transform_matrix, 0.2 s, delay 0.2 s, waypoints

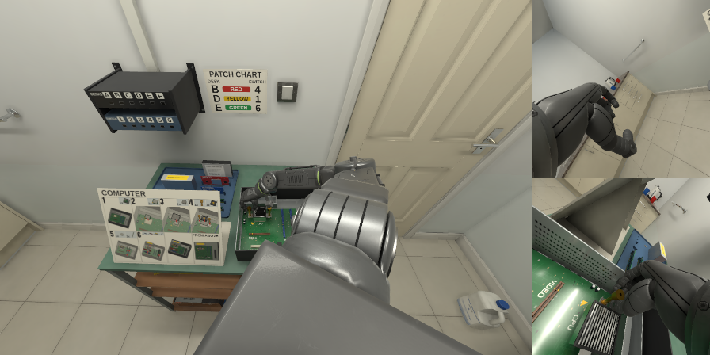R 397 -461 81, 1 2 -100, 92 38 2, 14, tips 13 26 105, 21 53 106, 6 52 106, -8 34 55, -18 33 50. L 530 300 378, 41 8 -91, -90 15 -40, 28, tips 13 -11 91, 13 -67 92, 5 -36 62, -8 -34 55, -18 -33 50. Base. Head -60 46. Camera 93 -71 773, 35 -61 -72, -87 -50 0
right matrix: -0.382 0.924 0.009 0.397 0.924 0.382 0.017 -0.461 0.013 0.015 -1.000 0.081; gripper: 0.014; thumb: 0.013 0.026 0.105; index: 0.021 0.053 0.106; middle: 0.006 0.052 0.106; ring: -0.008 0.034 0.055; little: -0.018 0.033 0.050
left matrix: -0.103 -0.904 0.414 0.530 -0.985 0.150 0.081 0.300 -0.135 -0.399 -0.907 0.378; gripper: 0.028; thumb: 0.013 -0.011 0.091; index: 0.013 -0.067 0.092; middle: 0.005 -0.036 0.062; ring: -0.008 -0.034 0.055; little: -0.018 -0.033 0.050
base: 0.000 0.000 0.000
head: -1.051 0.799

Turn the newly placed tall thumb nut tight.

right matrix: -0.157 0.988 0.011 0.396 0.987 0.157 0.015 -0.461 0.013 0.013 -1.000 0.080; gripper: 0.000; thumb: 0.013 0.037 0.101; index: 0.019 0.047 0.104; middle: 0.005 0.047 0.103; ring: -0.008 0.034 0.052; little: -0.017 0.033 0.048
left matrix: -0.108 -0.903 0.417 0.531 -0.985 0.154 0.077 0.300 -0.133 -0.402 -0.906 0.378; gripper: 0.029; ring: -0.008 -0.034 0.054
base: -0.001 0.000 -0.001
head: -1.035 0.799
